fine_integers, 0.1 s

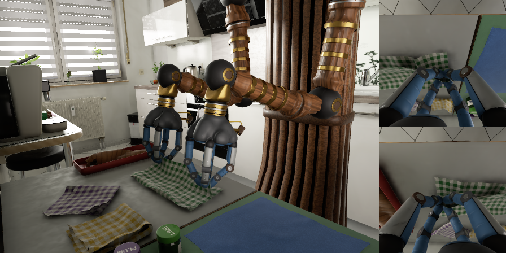R 597 -116 804, 22 0 -98, 70 70 16, 6, tips 0 -14 176, 16 -1 174, 0 11 175, -10 1 175. L 599 131 804, 22 0 -97, -68 71 -16, 6, tips 0 14 176, 10 2 175, -2 -12 176, -11 0 176. Base. Camera 1007 630 1100, -58 -79 -22, -80 60 -5
59699,-11619,80397,11337,27051,1234,606,0,-1424,17615,1581,-109,17413,29,1141,17463,-1009,77,17483,59872,13077,80374,-11138,27115,-1300,562,0,1351,17613,976,224,17509,-159,-1171,17590,-1137,-27,17555,0,0,0

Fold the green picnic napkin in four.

59419,-11663,80367,11340,27052,1228,0,0,-782,17259,919,-23,17060,-38,226,16931,-15,-6,16921,59754,13065,80401,-11139,27113,-1299,0,0,712,17273,41,-36,16915,33,-18,16906,-31,-5,16908,-10,2,0
